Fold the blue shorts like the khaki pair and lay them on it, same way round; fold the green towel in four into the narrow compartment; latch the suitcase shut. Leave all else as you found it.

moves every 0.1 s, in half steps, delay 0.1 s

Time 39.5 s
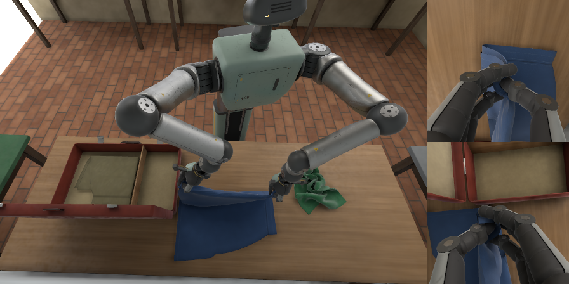C559 R471720328453588501502500600000t500488641i523485638m500504648r477488641e456604330 L573739325501600500497500400001t500512642i523515638m500494648r477507643e633631349

R501522455 L500512478
R502520458 L500512478
R501520460 L499512480
R500522457 L499514480500500500500
R500524457502500501500 L499514480503500499500
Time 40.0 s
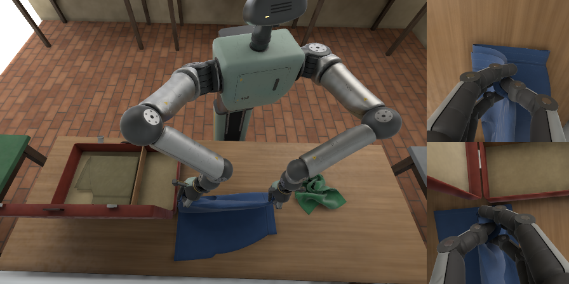C559 R471727314453588501502500600000t500488641i523485638m500504648r477488641e458610326 L572744318500600500497500400001t500512642i523515638m500494648r477507643e629634347

R500526459 L499514480
R499528461502500501500 L499514480502500501500
R499528461502500501500 L499516480504500502500
R501528461504500500500 L499516480504500500500
R500528463504500500500 L501518481504498500500
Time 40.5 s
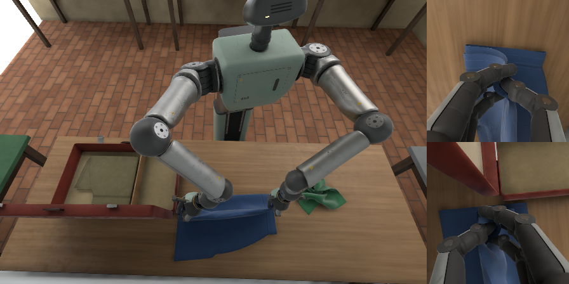C559 R471735303452588504503497600000t500488641i523485638m500504648r477488641e462615323 L572748313500600503497503400001t500512642i523515638m500494648r477507643e625637346

R500530463504500500500 L500518483504500500500
R498532462504500500500e512544486 L500518485506500500500
R499534465505500498500e505552487 L500520485506500500500
R496534466505500498500e509550489 L500520483504500500500
R496534466506500496500e508550490 L500520485504500500500
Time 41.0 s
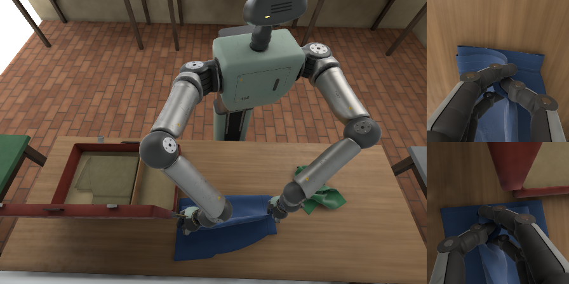C559 R471744293453588509503492600000t500488641i523485638m500504648r477488641e465625319 L572754308501600509497509400001t500512642i523515638m500494648r477507643e619642344

R498534467506500496500e507550492 L501520487506498500500
R498536469504500495500 L501522487506500500500
R498536469504500495500e516548492 L501522487504500500500
R496536468505500493500e515556495 L501520487504500500500
R495538470505502493500 L500522489504500500500
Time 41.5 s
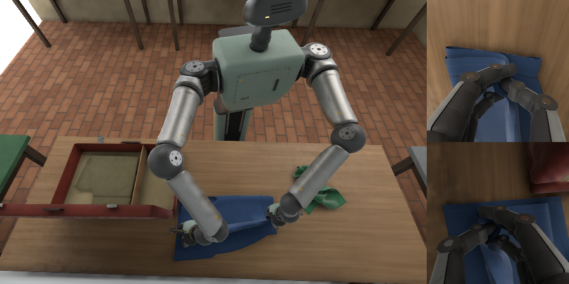C559 R470754283457589514502486599000t500488641i523485638m500504648r477488641e468638317 L571760303501599515497515401001t500512642i523515638m500494648r477507643e611647343

R494538472505502493500 L500524489504500500500
R494538472506502491500e530558501 L500522489504498500500
R494538472506502491500e538566502 L502524490504500500500
R493536474503502493500 L501522492504500500500e447546509
R497520486
